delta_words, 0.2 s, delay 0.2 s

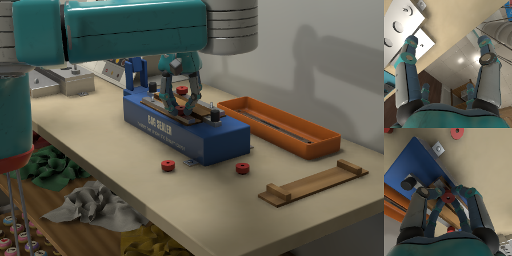R -30 408 1194, 0 100 0, -66 -1 75, 21, tips 0 -17 122, 17 0 123, 0 17 123, -17 0 123. L -423 305 1494, 0 100 0, 63 0 -78, 126, tips 0 73 123, 73 0 123, 0 -73 123, -73 0 123. Camera 495, -1 35 94, 100 2 0

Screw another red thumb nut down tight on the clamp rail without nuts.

R right 0 ccw 18 open 7t500495501i504500500m500504501r496500500 L right 0
